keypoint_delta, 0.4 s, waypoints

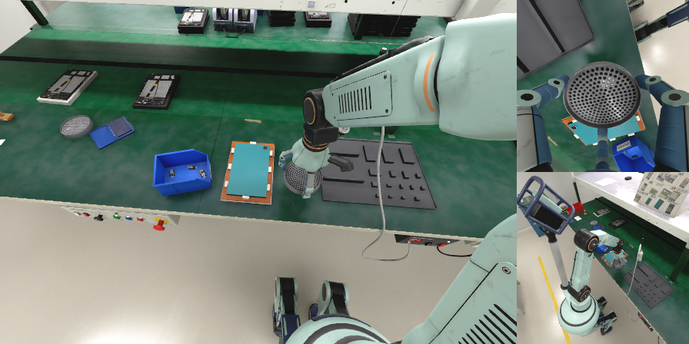R 128 523 316, -1 100 1, -87 0 -50, 104, tips 0 -61 146, 52 29 147, -52 29 147. Base. Head 5 58. Camera 636, 0 85 53, 100 0 0

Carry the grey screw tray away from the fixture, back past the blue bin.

R501496501487499491513499506t500513500i481489499m519489499 B500500500
